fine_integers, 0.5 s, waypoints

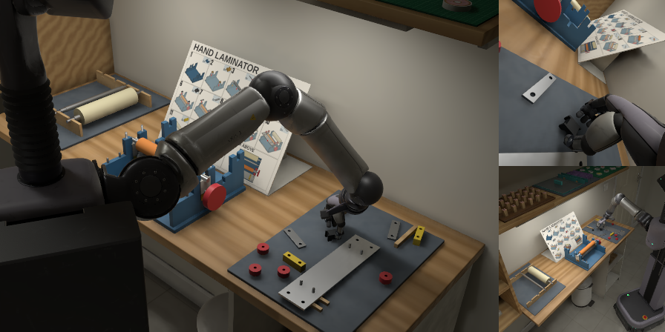R 214 -602 894, -1 -1 -100, 100 -7 -1, 33, tips 13 17 105, 17 62 105, 3 62 105, -10 63 102. Base. Camera -782 -38 1779, 79 -28 -54, -32 -95 2
21428,-60240,89399,22920,21463,-145,3276,1253,1661,10455,1731,6200,10510,326,6194,10540,-1040,6270,10200,0,0,0

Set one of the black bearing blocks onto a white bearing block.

21456,-60246,88813,22933,21464,-122,2369,1253,2211,10455,1731,5550,10510,326,5694,10540,-1040,5820,10200,0,-3,0
